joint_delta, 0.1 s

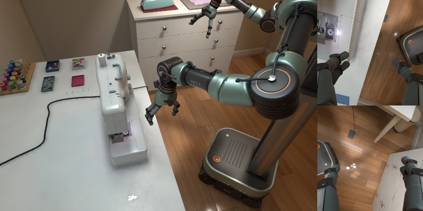R joints 10 17 105 33 -93 26, 532 -247 944, 33 28 -90, 91 -34 23, 126, tips 0 -75 146, 12 74 147, -12 74 147. L joints -21 69 109 58 -72 77, 379 481 906, 10 5 -99, -53 -84 -10, 93, tips 0 58 146, 12 -53 147, -12 -53 147. Torso joints 797. Camera 99 972 1540, 36 -60 -71, -86 -52 0

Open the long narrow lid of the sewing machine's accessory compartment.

L503468520443501353485t500494499i500511496m500511496
